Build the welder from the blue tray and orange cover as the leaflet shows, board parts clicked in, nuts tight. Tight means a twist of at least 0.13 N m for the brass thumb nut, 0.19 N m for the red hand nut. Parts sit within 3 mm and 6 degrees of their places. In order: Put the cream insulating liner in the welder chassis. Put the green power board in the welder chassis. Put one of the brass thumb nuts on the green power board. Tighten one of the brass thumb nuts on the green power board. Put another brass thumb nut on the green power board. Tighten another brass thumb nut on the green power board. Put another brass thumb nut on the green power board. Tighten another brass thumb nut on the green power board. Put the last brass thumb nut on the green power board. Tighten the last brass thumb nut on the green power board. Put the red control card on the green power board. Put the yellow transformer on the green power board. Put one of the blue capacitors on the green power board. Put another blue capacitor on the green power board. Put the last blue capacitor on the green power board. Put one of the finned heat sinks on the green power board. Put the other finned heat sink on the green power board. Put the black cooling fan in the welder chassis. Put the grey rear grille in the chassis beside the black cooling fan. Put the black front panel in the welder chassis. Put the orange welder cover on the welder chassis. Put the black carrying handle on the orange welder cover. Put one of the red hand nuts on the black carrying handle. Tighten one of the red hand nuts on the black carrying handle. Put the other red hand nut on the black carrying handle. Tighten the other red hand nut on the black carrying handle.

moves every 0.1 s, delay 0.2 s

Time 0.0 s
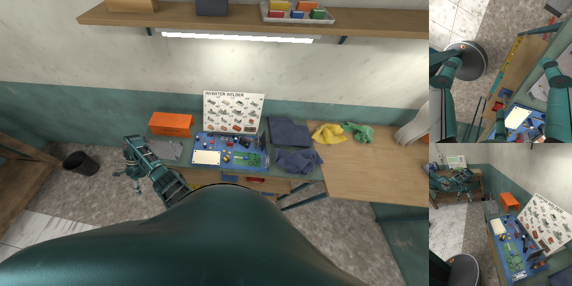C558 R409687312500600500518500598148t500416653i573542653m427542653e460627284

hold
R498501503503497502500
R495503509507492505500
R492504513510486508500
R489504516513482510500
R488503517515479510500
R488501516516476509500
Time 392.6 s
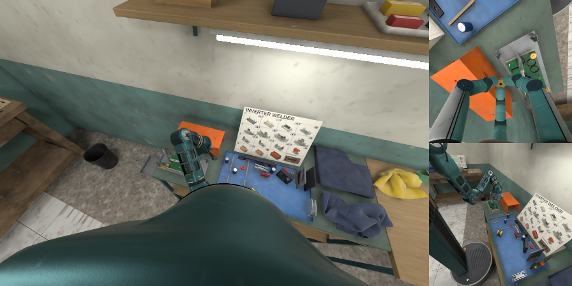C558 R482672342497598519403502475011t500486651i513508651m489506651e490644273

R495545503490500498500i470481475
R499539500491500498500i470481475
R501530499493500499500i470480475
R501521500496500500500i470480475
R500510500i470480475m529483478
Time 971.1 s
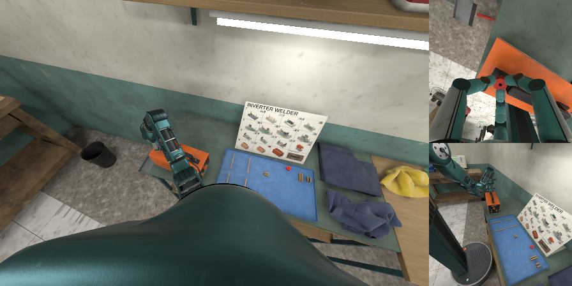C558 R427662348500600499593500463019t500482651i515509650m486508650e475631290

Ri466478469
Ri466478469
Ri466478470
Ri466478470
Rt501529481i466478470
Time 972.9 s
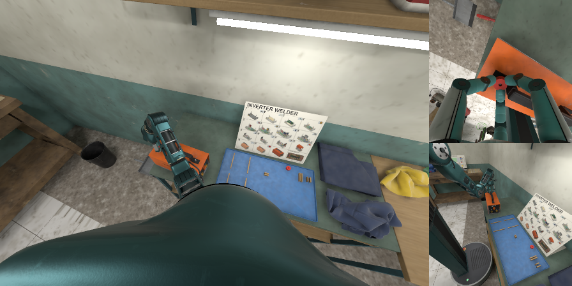C558 R427665348500600500593500463018t500482650i515509650m485508650e475632289

Rt501529481i466477469
Rt501528483i467478472m532482475
Rt500514493i482488489m517491490
Rt500499500i499500500m501500500
Ri501500500m499500500
Rt500499500i501501500m499501500
Rt500499500i501501500m499501500
Ri501501500m499501500
Rt500499499
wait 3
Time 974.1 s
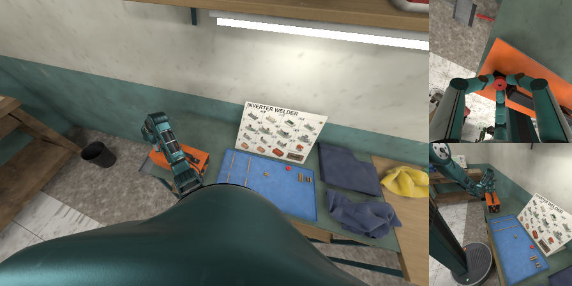C558 R427665348500600500593500463025t500478651i518510651m483510651e475632289

R496500501500498500500
R491500503500493500500
R491499503500484500500i501501500m499500500
R495500500500474500500t500501500i500500499
R498500498500468500500m501499499
R500500497499466500500
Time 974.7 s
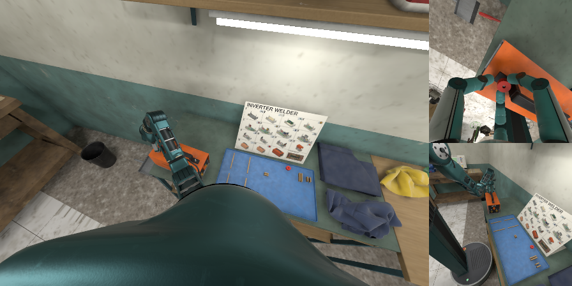C558 R424666349500600500597500475029t500477650i520512652m481511651e474630291

R501500498499475500500i498499499
R501499499500489501500m502499499
hold
R500500500i497498499
hold
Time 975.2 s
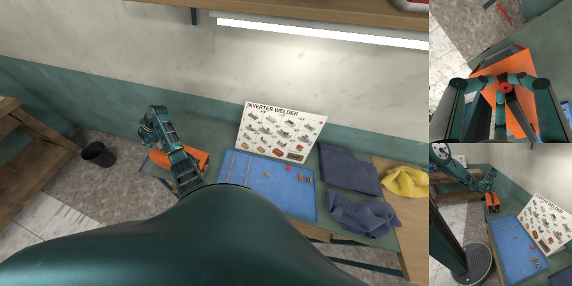C558 R424665347500600500597500522029t500478650i520512651m481511651e473626296

hold
R500500500500504500500t500498502i502501501m498501501
R500500501500511500500i500500501m500500501
R501500503500528499500t500502499i495497498m506497498
R501500504500545499500t500508497i488493495m512493495
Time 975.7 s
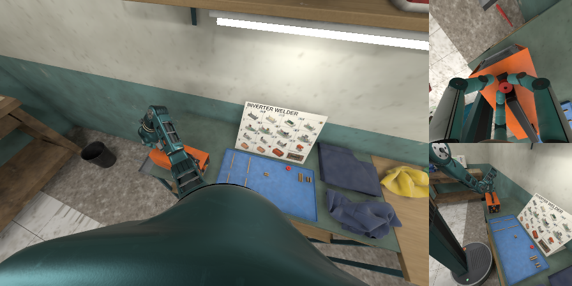C558 R424665347500600500598500518030t500477651i521512651m480512651e473626296

R501500505500552500500t500510496i486492494m514492493
R500499505501549501500t500507497i488493494
R500499503501530501500t500500499i493496497m509495496
R498499501501505500500t500491503i501500500m501499499
R497499499501477499500t500487505i506503502m496502501
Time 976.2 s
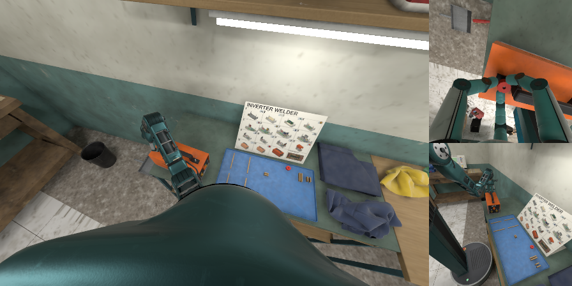C558 R425666350500600499584499446021t500486648i518510651m481511651e473631289

R497500497500456499500t500489504i506503502m495503501
R499500496500448500500i505503501m495503501
R500499496500450501500t500502501i499499501m501499501
R500500497499469501500t500503499i496498499m503498499
R500500499499494500500t500507498i491495497m509495497
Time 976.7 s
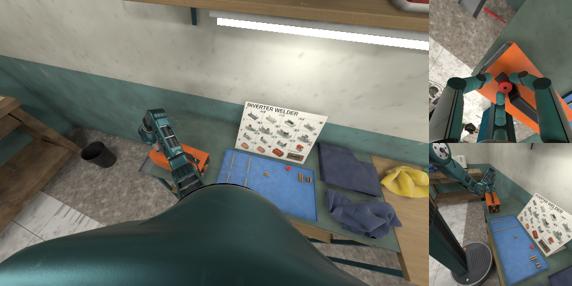C558 R424666348501600501600499498039t500473652i524514653m476514652e474629292

R500500502500523500500t500503500i497498500m503498500
R501500504500544500500t500504499i495497498m505497498
R502499504500552500500t500507497i490494495m510494495
R501499504500549500500t500509496i487493493m513492493
R500499503501530501500t500503498i492496496m509495496
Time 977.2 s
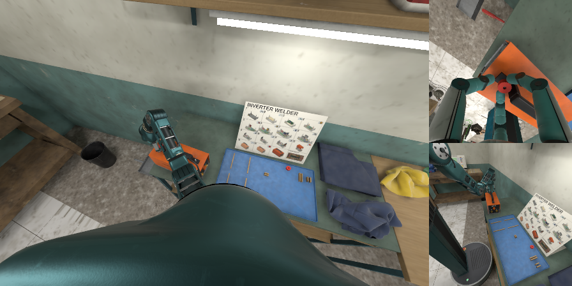C558 R425666349501600499596499472027t500480651i519511652m480512652e474629292

R499499501501506500500t500493502i501500500m501499499
R497499499501478500500t500487504i506503501m496502501
R497499497500456500500t500489503i506504501m495503501
R499500496500448500500i505503501m495503501
R500500496500450500500t500502501i499499501m501499501
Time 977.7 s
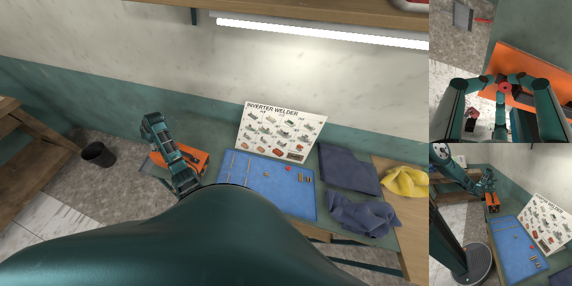C558 R424666349500600500592500460032t500476651i521512652m479512652e473631289

R500500497500469500500i497498500m504498500
R500499499499494500500t500504500i496497500
R500500502499523500500t500503499i496498499m504498499
R501500504500544500500t500507497i491495496m509495496
R502500504500552500500t500511495i487492493m514492493
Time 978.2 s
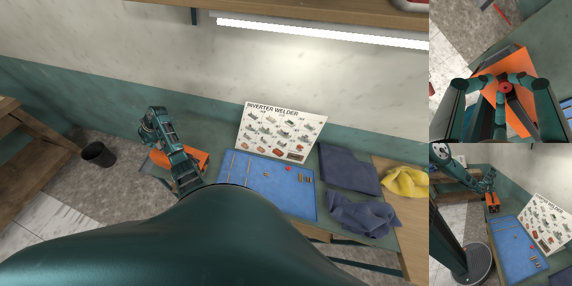C558 R424665348501600500600499509031t500477652i521512652m479512653e473626295

R501500504501550501500t500511496i485491493m516491492
R500499503501530501500t500503499i491495496m511494495
R499499501501506500500t500491503i500500499m502499499
R498499499501478499500t500485504i505503501m496502500
R497499497500456499500t500487503i506504501m495503500
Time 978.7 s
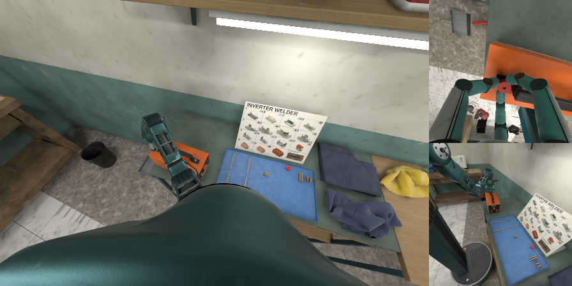C558 R425666350500600499580500440021t500487648i518510651m481511652e473632288

R498500496500448500500i505503501m494503501
R500500496500450501500t500502501i499499501m501499501
R500500497500469501500t500502500i497498500m502499500
R500499499499494500500t500506498i491495497m509495497
R501500502499523500500t500502500i497498500m503498500
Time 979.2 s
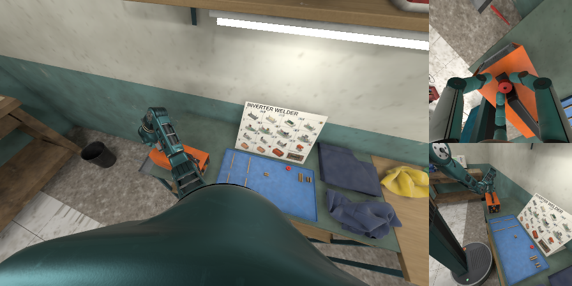C558 R424666348500600501600500508038t500473652i524514652m476514652e473627294

R501500504500544500500t500503499i496498498m504497498
R501500504500552500500t500507498i491495496m510494496
R501500504500550500500t500509497i488493494m513493494
R500499503501531500500t500504498i493496496m509495496
R499499501501505500500t500494502i501500500m501499499
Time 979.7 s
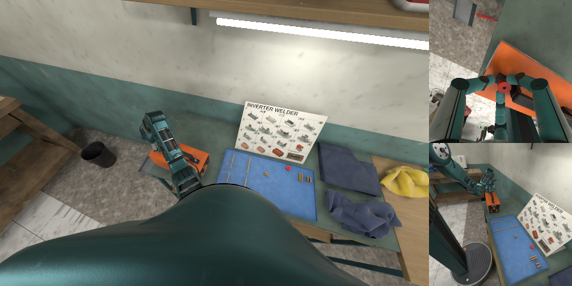C558 R425666349500600499589499454025t500482650i518510651m481511652e474630290

R498499499501477500500t500488503i506503501m496502500
R497499497500457500500t500489503i506503501m495503501
R498500496500448500500i505503501m495503501
R500500496500449500500i502501501m497501501
R500500497500468501500
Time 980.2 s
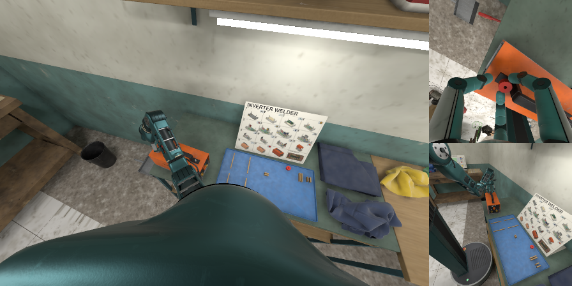C558 R424666349501600500598499479036t500474652i523513652m477513652e474630291

hold
R500500499499499500500
hold
Rm501500500
hold
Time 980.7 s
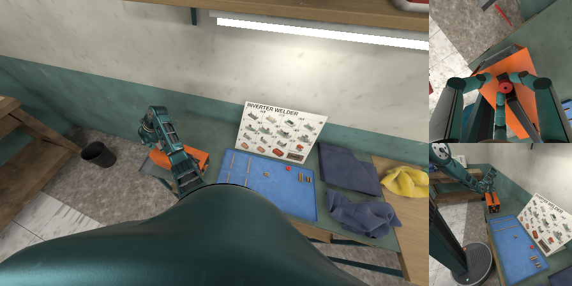C558 R424666348500600500598500517040t500472652i524514653m475514653e473626295

hold
R501500500500501500500t500505500i495497500m505497500
R501500500500505500500
R500500502500524500500t500501500i498499500m501499500
R500500505500544499500t500504498i494496497m506496497
R501500505500552500500t500501500i499499500m501499500
R501499504501549500500t500497500i503502500m497502500
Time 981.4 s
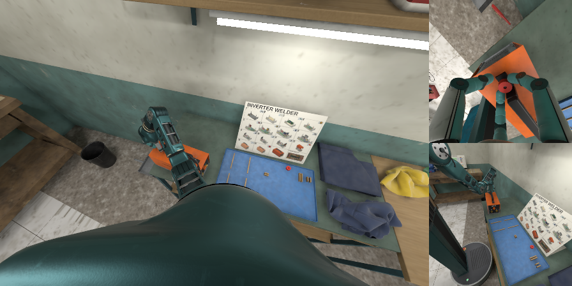C558 R424666348500600500600500509031t500476652i521512653m479512653e474628294

R501499503501530500500t500494501i506503501m495503500
R500500500501505500500i505503500
R500501498500477500500m498501500
R499500496500456500500i501500500
R499500495500448500500
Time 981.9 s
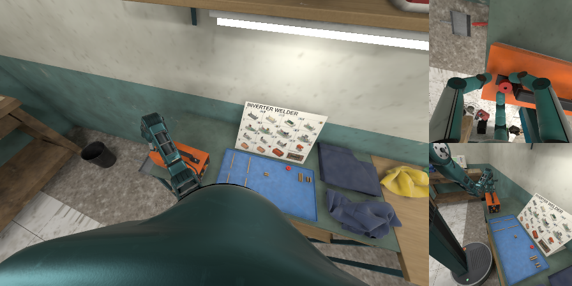C558 R425666350500600500581500441039t500473652i524514653m476514652e473631288

R499500495500450500500t500503500i497498500m502499500
R499499497500470500500t500505500i495497500m504498500
R500499500499495501500t500505500m504498500
R501500503499522500500t500501500i499499500m502499500
R501500504500544500500t500504499i494497498m505497498
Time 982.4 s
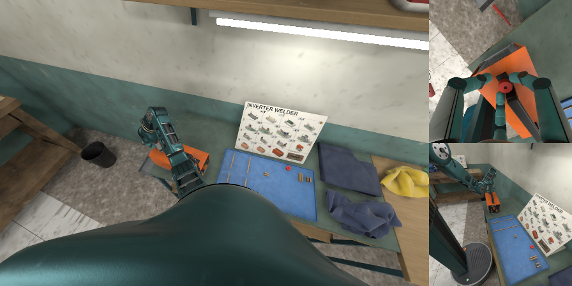C558 R424666347501600501599499515036t500475652i522513653m477513652e473626295

R501500504500553500500t500509497i489494495m511494496
R501500504500550500500t500511496i487492494m513492494
R500499503501530500500t500504498i492495496m508495496
R499499501501505500500t500493501i500500499m501499499
R498499499501477500500t500487503i506503500m496502500
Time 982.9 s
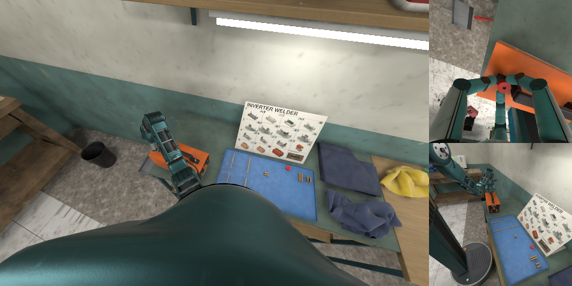C558 R425666350500600499584499446023t500484650i518510652m480511652e473631289

R498500497500456500500t500489503i506504501m496503501
R499500495500448500500i506503501m495503501
R499499495500450500500t500502501i499499501m501499501
R499500497500470501500t500502499i498499499m503499499
R500500500499495501500t500506498i491495497m509495497
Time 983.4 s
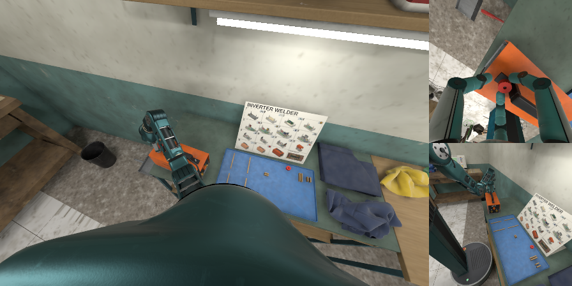C558 R424666348501600500599499489038t500473652i524514652m476514652e474629292

R501500502499522500500t500502500i497498500m503498500
R501500504500543499500t500503499i496498499m504498499
R501500504500552500500t500507498i492495497m510494496
R501499504501550501500t500509496i489493494m513493493
R501499503501530500500t500504499i493496497m508495496
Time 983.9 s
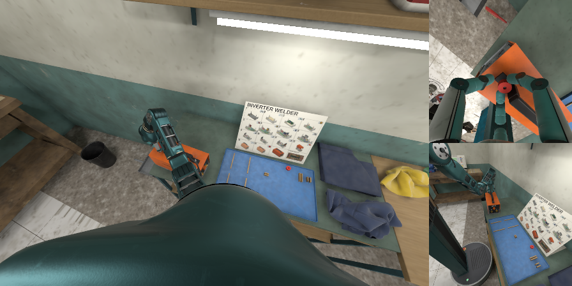C558 R424666348501600500600499492029t500478652i520511652m480512652e474629292

R499499501501505500500t500494502i500500499m501500499
R498499499500478500500t500487504i505503501m496502501
R498500496500457500500i506503501m495503501
R499500495500448500500i505503501m495503501
R500500495500450500500t500503500i499499500m502499500
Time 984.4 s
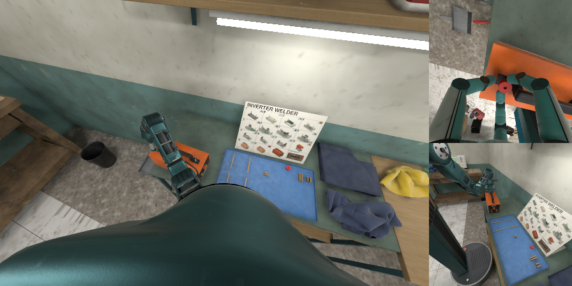C558 R424666349500600500588500452029t500479651i520512652m480512652e473631289

R500500497500469500500t500503499m503498499
R500500499499494500500t500507498i491495497m509495497
R501500502499523500500t500502500i498499500m503499500
R501500504500544500500t500502499i497499499m503498499
R501500505500552500500t500505498i493496497m509495496
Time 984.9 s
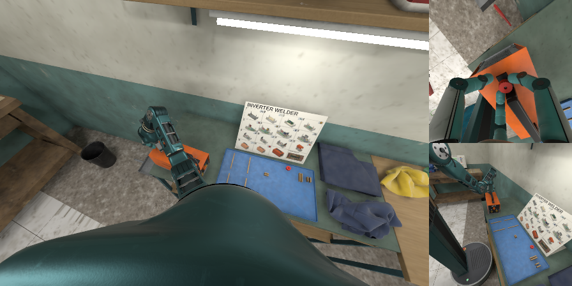C558 R424666347500600500599500514030t500477652i521512652m480512652e473626295

R501500505500550501500t500508497i489494495m512493494
R501500503501530501500t500503498i494496497m508496496
R499499501501505500500t500494501i501501500m501500499
R498499498500477499500t500488504i505503502m496502501
R498500496500456499500t500490503i506503501m495503501
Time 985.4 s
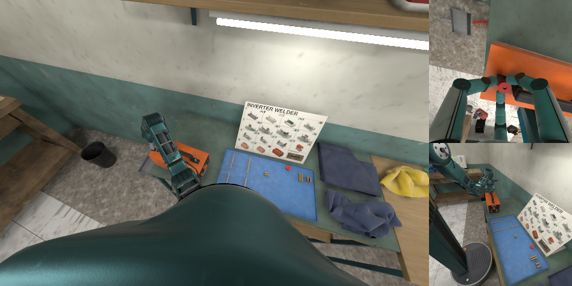C558 R425666350500600499581500442023t500484649i518510651m480511651e473632288

R499501495500448500500i505503501m495503501
R500500495500450501500t500503500i498499500m501499500
R500499497499469501500t500503499i497498499
R500499500499495500500t500506498i491495497m509495497
R500500502500523500500t500502500i498499500m502499500
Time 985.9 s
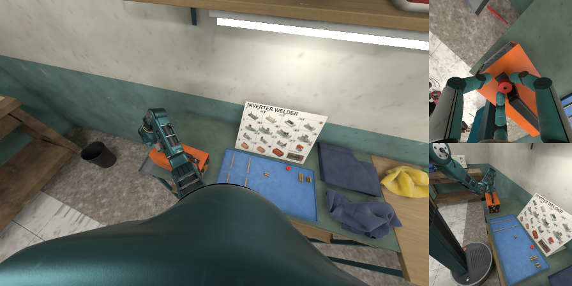C558 R424666348501600500600499499039t500473652i524514652m476514652e473627294

R501501503500544500500t500502500i498499500m503498499
R501500504500552500500t500505498i493496497m508495496
R501499505500549500500t500508497i489494495m511493495
R501499503501530501500t500503499i493496497m507496497
R499499501501506501500t500495502i501500500m501500500
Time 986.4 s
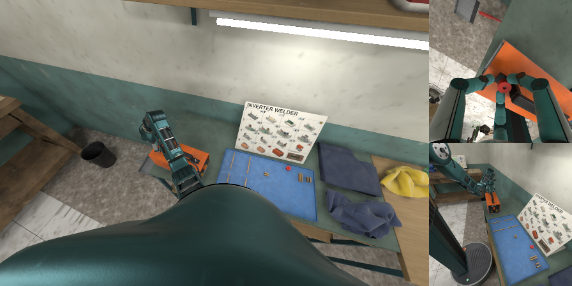C558 R425666349501600500596499472029t500478651i520511652m480512652e474630290

R498499499500478500500t500489503i505503501m496502501
R498500497500456499500t500490502i506503501m495503501
R499501495500447499500i505503501m495503501
R499500495500450500500i502501501m498501501
R499499497500469501500
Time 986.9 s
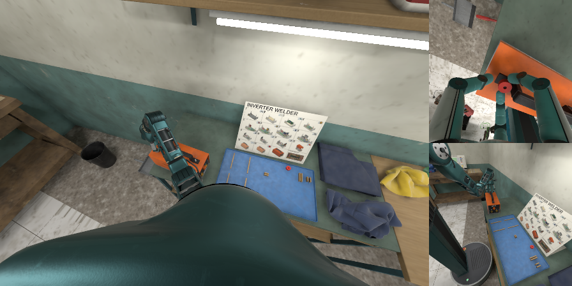C558 R424666349501600500595499469035t500474652i522513652m478513652e474630291

R500499499499489501500
hold
R501500500500500500500
hold
Rt500502501i497498500m503498500
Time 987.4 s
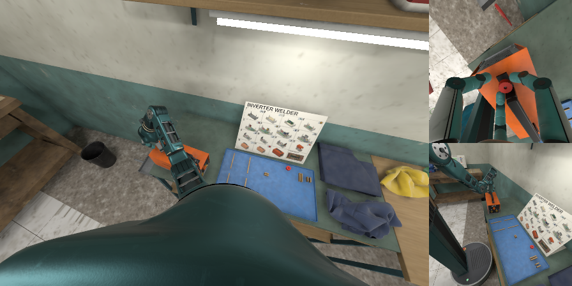C558 R424666348500600500598500517039t500472652i524514653m476514653e473626296

R500500500500501500500t500504501i495497500m505497500
R500500500500506500500t500505500
R500500502500524500500t500503499i496498499m504498499
R501500504500543500500t500507497i492495496m509495496
R501500504500552500500t500501500i499500499m501499499
R501500504500550500500t500496501i504502500m498501500
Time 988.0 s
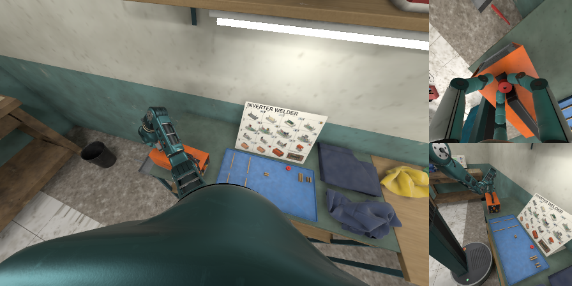C558 R424666348500600500600500501030t500477652i520512653m479512653e473627294

R500499503501530500500t500492502i506504501m495503500
R499500501501505500500i506503500
R500501498500478500500t500497500i503502500
R500500496500457500500i501500500
R499500495500448500500m501500500
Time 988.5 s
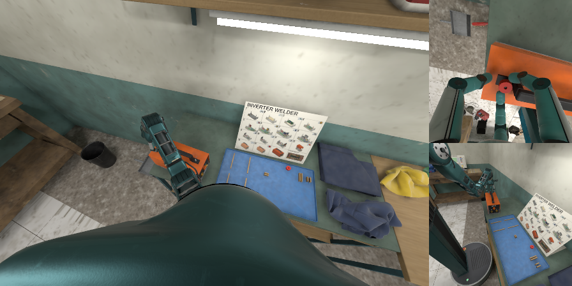C558 R425666350500600500581500441038t500473653i524514652m476514653e473631288

R499499495500450500500t500503500i498499500m503498500
R499499497500469501500t500505500i496498500m505497500
R499500500500494501500t500505500i496498500
R501500503499523500500t500501500i498499500m501500500
R501500504499544500500t500504499i495497498m505497498
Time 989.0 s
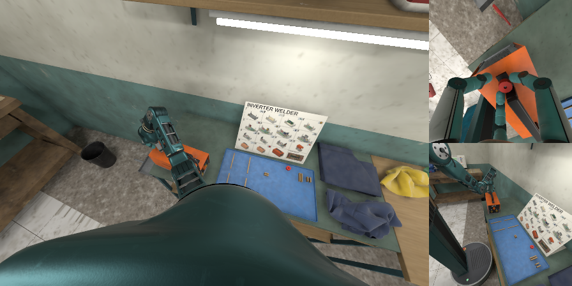C558 R424666347500600500599500515035t500475653i523513652m478513653e473626295

R501500504500552500500t500508497i490494496m511494495
R501499504501550500500t500510496i488493495m514492494
R501499503501530500500t500504498i493496497m509495496
R499499501501505500500t500494502i500500499m501500499
R498499499500478500500t500487503i505503501m496503500
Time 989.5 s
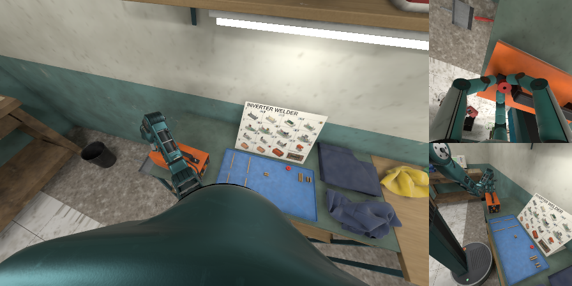C558 R425666349500600499589499454025t500482651i519511651m481511652e473631289

R498500497500457500500i505503501m495503501
R499500496500448500500i505503501m495503501
R500500495500449500500t500503500i498499500m501499500
R500500497500469500500t500502500i497498499m503498499
R500500499499495500500t500506498i491495497m509495497
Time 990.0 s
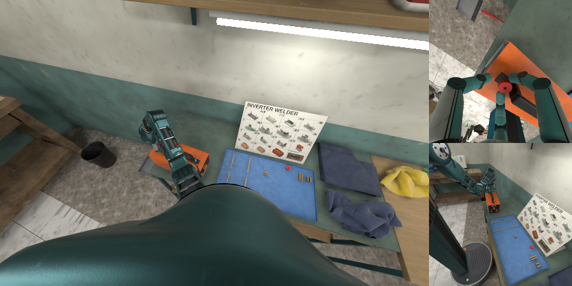C558 R424666348501600500598499479036t500473652i523513652m477513652e474629292

R501500502499523500500t500502500i497498500m503498500
R501500504500544500500t500503499i497498499m504498499
R501499504500552500500t500506498i492495496m509495496
R501499504501549501500t500508496i489493494m512493493
R500500503501530501500t500504499i493496497m508495496
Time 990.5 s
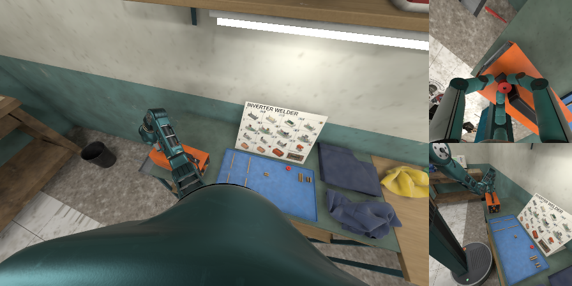C558 R425666349501600499598499481029t500478651i519511652m480512652e474629292

R499499501501505500500t500494502i501500500m501500499
R498499499500478499500t500488504i505503501m496502501
R498500497500457499500i506503501m495503501
R499500495500448500500i505503501m495503501
R500500495500449501500t500502501i499499501m501499501
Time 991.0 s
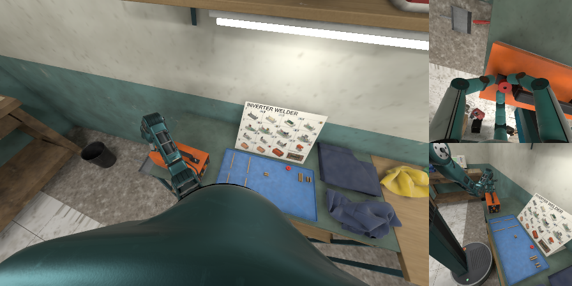C558 R424666349500600500588499452029t500478651i520512652m480512651e473631289

R500500497500469501500t500505500i497498500m503498500
R500500499499494500500i496498500m504498500
R500499502499522500500t500503499i497498499m503498499
R501500504500544500500t500507498i492495497m508495497
R502500505500553500500t500502499i498499499m502499499
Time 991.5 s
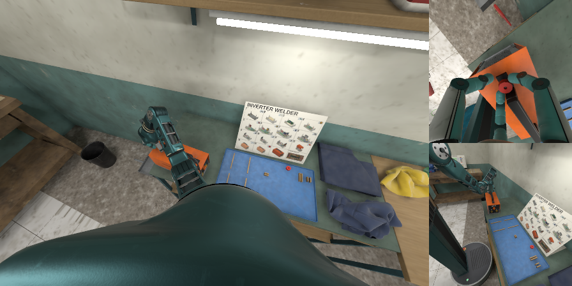C558 R424666347500600500599500514031t500477653i521512652m479512652e473626295

R501499505500550500500t500502499i496498498m504497498
R500499503501530500500t500498500i499499499m502499499
R499500500501505500500t500495501i503501501m499500500
R499500498500477500500t500492501i505503501m497502500
R499500496500456500500t500493501m496502500
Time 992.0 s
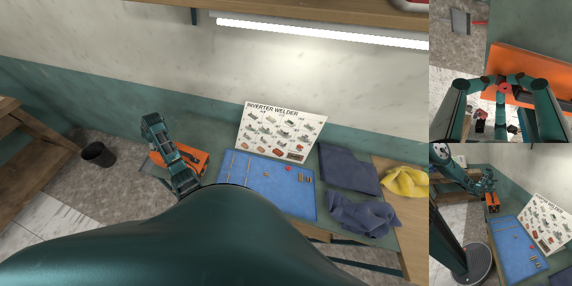C558 R425666350500600499580499440027t500481651i519511651m480512652e473631288

R499501495500448500500
R499500495500450500500t500503500i498499500m502499500
R500499497500470501500t500502499i497498499m503498499
R500499500499495501500t500506498i492495497m508495497
R501500502499522500500t500503500i497498500m502499500
